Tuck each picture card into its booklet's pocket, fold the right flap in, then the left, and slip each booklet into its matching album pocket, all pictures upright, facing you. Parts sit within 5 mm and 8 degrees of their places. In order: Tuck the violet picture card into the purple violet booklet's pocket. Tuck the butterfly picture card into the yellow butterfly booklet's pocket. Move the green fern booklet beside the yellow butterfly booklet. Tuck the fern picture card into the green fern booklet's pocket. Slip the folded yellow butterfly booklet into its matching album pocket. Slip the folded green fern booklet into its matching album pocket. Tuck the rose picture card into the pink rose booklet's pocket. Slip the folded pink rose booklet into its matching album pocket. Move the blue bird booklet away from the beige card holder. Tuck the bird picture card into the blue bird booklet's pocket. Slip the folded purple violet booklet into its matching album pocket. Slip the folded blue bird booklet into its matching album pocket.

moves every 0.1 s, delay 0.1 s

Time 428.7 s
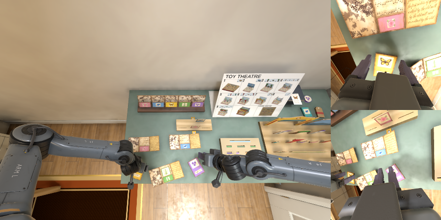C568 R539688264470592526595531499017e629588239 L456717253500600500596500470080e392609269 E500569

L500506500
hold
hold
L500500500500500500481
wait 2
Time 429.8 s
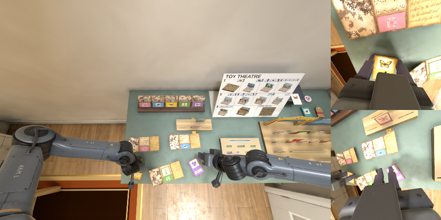C568 R539688264470592526595531499017e629588239 L456719252500600500596500470064e392610268 E500569

L505483509503499500500e502492507
L512483522506498499500e505493508
L518486534510497499500e510495509
L521486541512496499500e513496511
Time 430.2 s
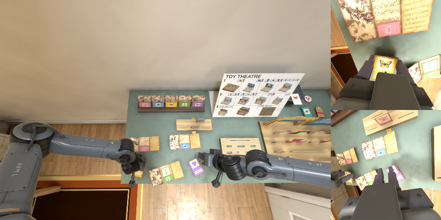C568 R539688264470592526595531499017e629588239 L458714257501600505596501472064e393607271 E500569

L522486542513496498500e514495511
L522486543513496498500
L523485543513496498500
L523486543512497498500e517497509
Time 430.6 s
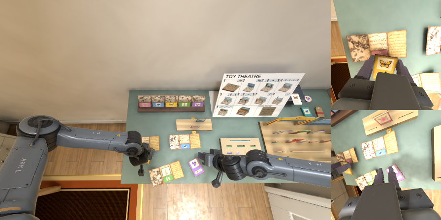C568 R539688264470592526595531499017e629588239 L468707276503597523598503478064e399605275 E500569

L522486543512496498500e518495510
L522485543513496498500e519496509
L523486543513496498500e516502504
L522486543513496498500e513506501
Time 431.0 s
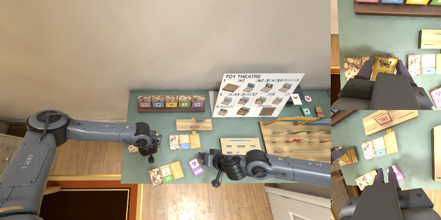C568 R539688264470592526595531499017e629588239 L478701294503591541599503484064e407604279 E500569

L521486543513496499500e516502504
L522486542513496499500e521496508
L523485543513496498500e524492510
L523485543513497498500e525491510
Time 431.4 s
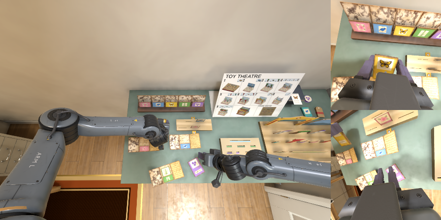C568 R539688264470592526595531499017e629588239 L488695313502581558600504491064e415604281 E500569

L522485543512497498500e526491508
L521486540512496498500e527491507
L519488537511497498500e527492505
L515491528509498499500e522495503
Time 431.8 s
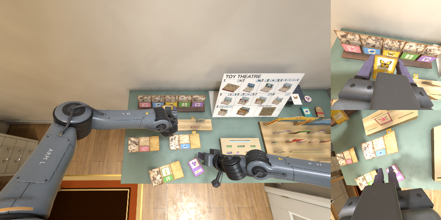C568 R539689264470592526595531499017e629588239 L499688334500567574600501498064e429600285 E500569

L510493520506498499500e516496502
R500500500 L505497510503499499500e508498501
L502498503
hold
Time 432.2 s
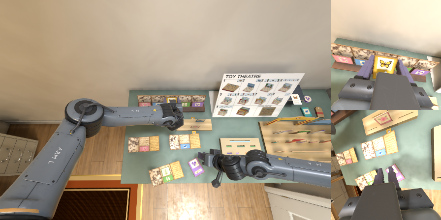C568 R539689264470592526595531499017e629588239 L503686342500562579600500501064e433599285 E500569

hold
hold
L500496510508500501500
L500492520515500501500
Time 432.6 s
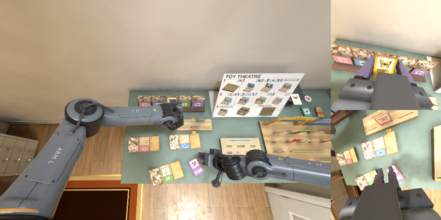C568 R539689264470592526595531499017e629588239 L503685343499558581600500500064e435598286 E500569

L501491524517500500500
L500494522516500500500e518499499
L500501515512501500500
L500508507507501500500
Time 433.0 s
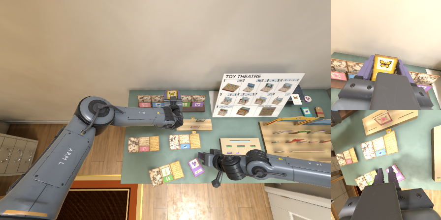C568 R539688264470592526595531499017e629588239 L503682352499540592600500501064e441596286 E500569

L501511501
L500514497e503513493
L500518493e502515492
L499521492
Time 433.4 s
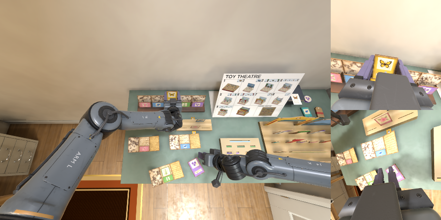C568 R539689264470592526595531499017e629588239 L503688352500536593600500500064e445601283 E500569

L501520493
L500517494
L500510496
hold
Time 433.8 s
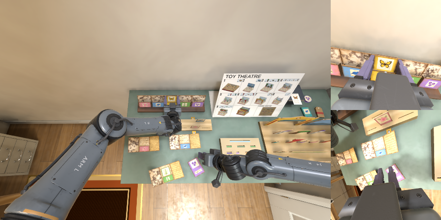C568 R539688264470592526595531499017e629588239 L503696349500536593600500500064e448607279 E500569

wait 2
L499500500500500500510
L500500500500500500508
hold
L500500500
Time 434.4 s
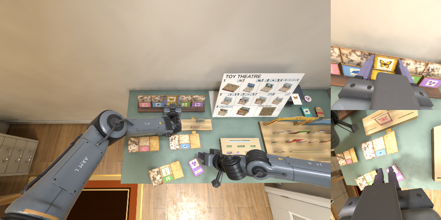C568 R539688264470592526595531499017e629588239 L503696349500536593600500500068e448607279 E500569

R499501499499500500509 L500499498
R492507494497496504500 L500496490
R484513489494491507500 L499493479499500500464
R480518485492489509500 L496496469496500498500
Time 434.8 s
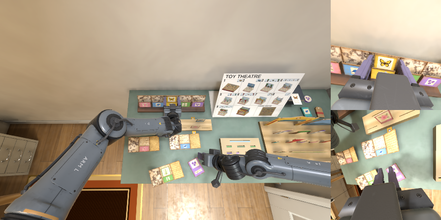C568 R536691263466591522594535502017e628590240 L503695346500536593600500500065e446606280 E500569

R478519485492488510500e489510514 L492499464493501495500
R478519484492488510500 L489501458490502492500
R478519485492488510500 L487502454488502490500
R478519483491488510500 L486503451487502490500
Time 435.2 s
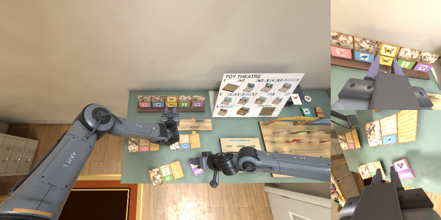C568 R528698257452587506587547512026e624594245 L500694331504545589600493499036e437603283 E500569

R479518484492488510500 L486503450486502490500
R481516487493489508500 L486503451486502490500
R485512490494492506500 L486503451486502489500
R492507494497495504500 L486502451486502489500e474494499
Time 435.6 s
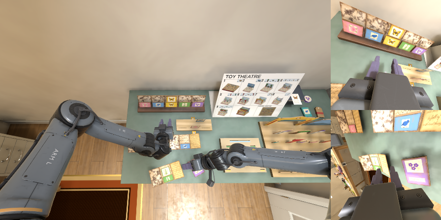C568 R519706250441579486577561520026e617601250 L494695310515561578598478499036e423600285 E500569

R498503497 L486503451486502490500e471501494
L486503451487502490500e469506490
L486503451487503490500e466510485
L487504451486503489500e462514478
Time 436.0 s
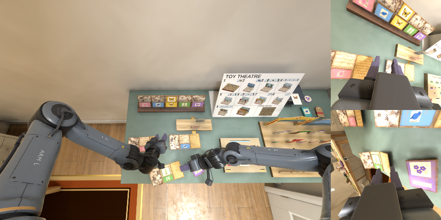C568 R516707249438577482573564522026e614603252 L488696288528573563593463502036e410599282 E500569

L487505451486502489500e457517470
L486507452487502490500e455519463
L486509452487502490500e455517458
L487511452487502489500e457513455
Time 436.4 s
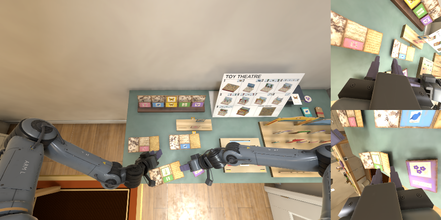C568 R517707249439577482573564522026e615603252 L481699264543579544585449509036e386608265 E500569

L487513453487503489500e461509453
L487513455487503490500e466506454
L488512459488502491500e472504458
L491510467491501493500e481502467
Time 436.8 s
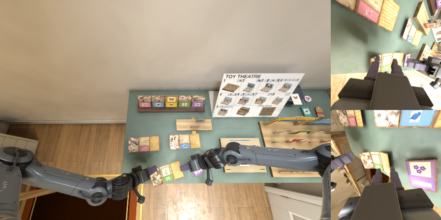C568 R516707249439577482573564522026e615603252 L475704244556578526577439518036e371611246 E500569

L493507477493501495500e488500477
L497504489e493500486
L498502497e496501492
Le498500497
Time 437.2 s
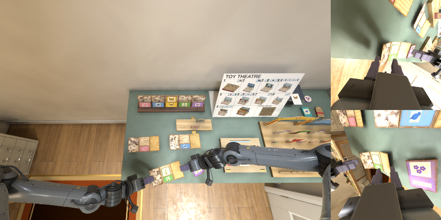C568 R516708249439577482573564522026e614603252 L472707235561577519574436522036e368611239 E500569

hold
hold
hold
R495508498 L506506501
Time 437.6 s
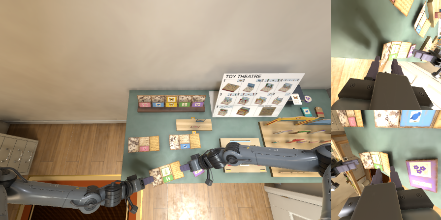C568 R517707249439577482573564522026e615603252 L472707235561577519574436522036e367611238 E500569

R490516496 L511511502
R490515496e487511506 L511512502
R492509498500499500500e490507506 L508509502
R492500499e495503503 L507505502
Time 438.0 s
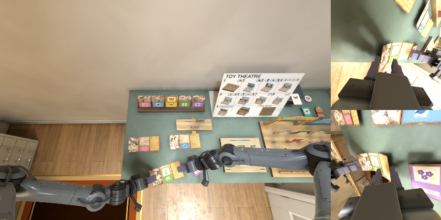C568 R513713247439577481573564522026e611607253 L476711236561577519574436522036e371615239 E500569

R490491496e499499502 L507501502
R487484495 L504499501499500499500
R483482495
R478486493 L500500500500500500500
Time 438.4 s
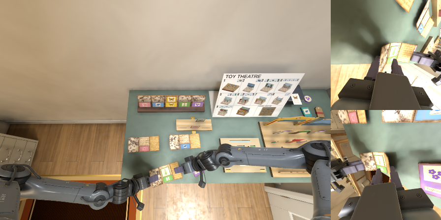C568 R507707246439577481573564523026e609607255 L478711237562576519573436523036e373617240 E500569

R476492492
R475501492
R476508492e480514506
R478513493e480514505 L499500500
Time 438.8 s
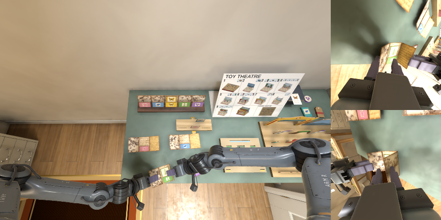C568 R496707242439577481573564523026e602612258 L478712237561577519573436522036e373617240 E500569

R483516494e482515502
R489516496e486513499
R494513498e491508499
R498507500
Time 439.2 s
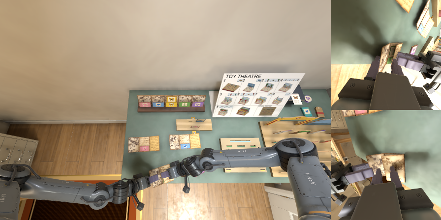C568 R491713240439577481573564523026e597617258 L478712237562577519573436522036e373617240 E500569

hold
R500500500
hold
R501499500
R505493502
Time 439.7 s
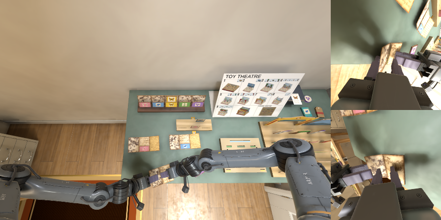C568 R491714240439577481573564523026e596618258 L478712237562577519573436522036e373617240 E500569

R510486504
R520482507
R528481508 L501499500
R532481510 L506491501
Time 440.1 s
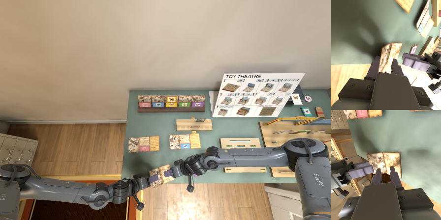C568 R499707243439577481573564523026e604611257 L478711237562577519573436522036e373617240 E500569

R531481510e526475495 L511483504
R525485508e520479496 L516483506
R516490505e513486496 L520486507
R508495502 L522491506
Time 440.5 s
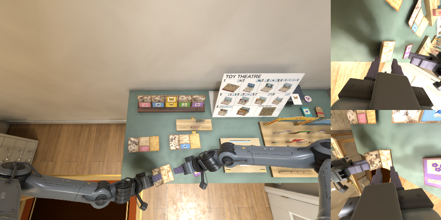C568 R509701246439577481573564523026e612603255 L484705238562577519573436522036e374616242 E500569

L523497508
L523505507
L522510507e521513510
L519515505e521512508
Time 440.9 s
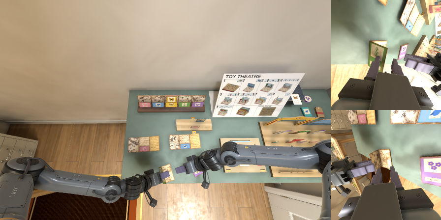C568 R510700246439577481573564523026e614602254 L495706242562577519573436522036e383622247 E500569

L516516505e519511505
L511515503
L505512502
L501507501
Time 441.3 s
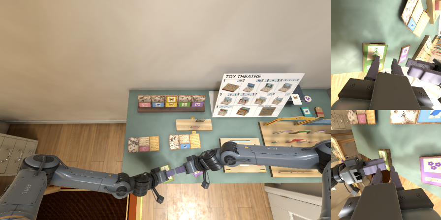C568 R510700246439577481573564523026e614602254 L500712243562577519573436523036e388625248 E500569

hold
hold
hold
L495493500
L489485501500501501500
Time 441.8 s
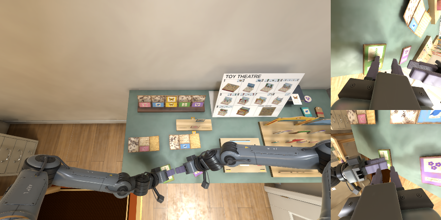C568 R510700246439577481573564523026e614602254 L500713243562577519573436522036e389626248 E500569

L477483507501502505500
L467484514502504508500e476474509
L460483517502505509500e474468510
L457482519502505510500e472465507
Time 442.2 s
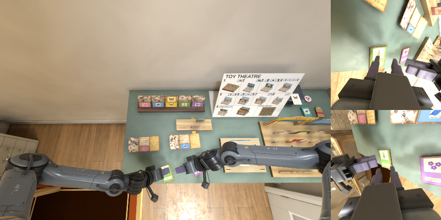C568 R510700246439577481573564523026e614602254 L489705247556581518579442518036e378615251 E500569

L457482519502506510500e474466503
L457482519502506510500e475465501
L456481520502506510500e477465499
L457482519502505510500e480467497
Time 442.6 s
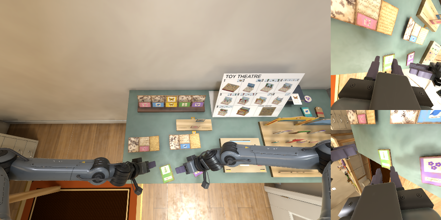C568 R510700246439577481573564523026e614602254 L472698255546587517587452510036e369603251 E500569

L459483518502505510500
L463485516502505509500
L472489513502504507500
L481492509501502505500
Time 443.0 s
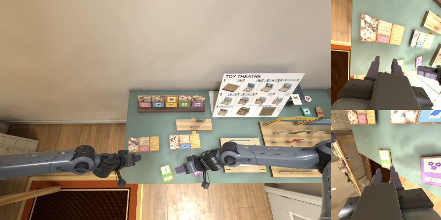C568 R510700247439577481573564523026e614602254 L452690264533593517594466501036e360588248 E500569

L491496504
R499501500500500499540
R493503501502500493540
R487506502504500486540
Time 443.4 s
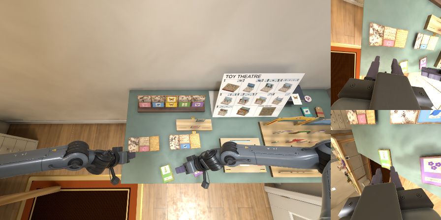C568 R510701246440578481575562523026e612603256 L449688265531594517595469499036e359587247 E500569

R483507501505500483540
R483507500506500482540
R484507501506500482527
R484507502506500482500e445510528
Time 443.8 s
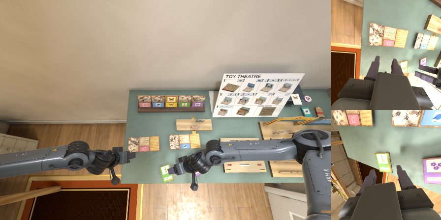C568 R503704247462592488588540527074e595608267 L449688265531594517595469499036e359587247 E500569

R484507502506500482500
R484507502505500482500
R484507501505500483500
R486506501505500484500
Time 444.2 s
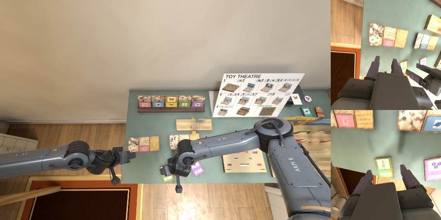C568 R496707248487599496595513529080e568613275 L449688265531594517595469499036e359587247 E500569

R491504500503500490500
R497501500501500496500
hold
R500500500
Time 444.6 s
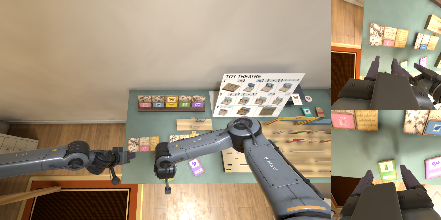C568 R493708248500600500596501529080e558614275 L449688265531594517595469499036e359587247 E500569

hold
hold
R500511500
R500520500
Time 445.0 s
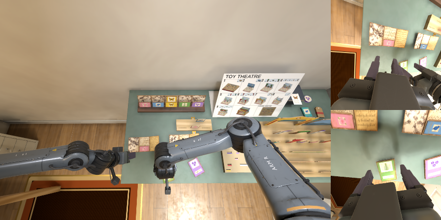C568 R493708248500600499596500529080e558614275 L449688265531594517595469499036e359587247 E500569

R500521499 L500500500
R500517499e503513489
R500514500e503512489
R501512499501500500500
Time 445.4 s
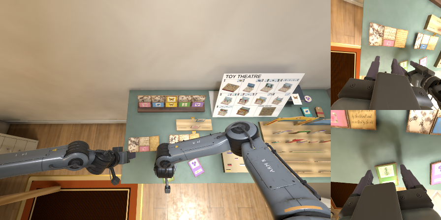C568 R493717248500600499596500529080e558620271 L449688265531594517595469499036e359587247 E500569

hold
R500502500
hold
R500500500500500500481
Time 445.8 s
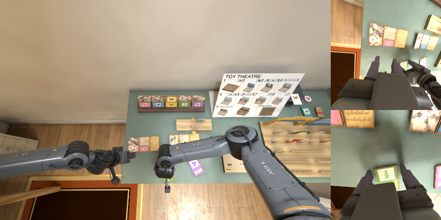C568 R493720248500600500596500529080e558621270 L449688265531594517595469499036e359587247 E500569

hold
hold
hold
hold
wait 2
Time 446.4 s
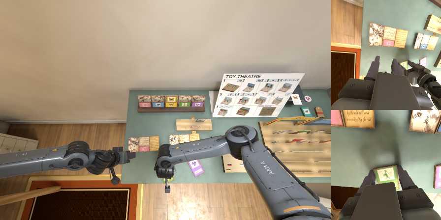C568 R493720248500600500596500529064e558621270 L449688265531594517595469499036e359587247 E500569

hold
R501495503500500500496
R502486507501500501500
R506481519505501504500
R512483535509502508500
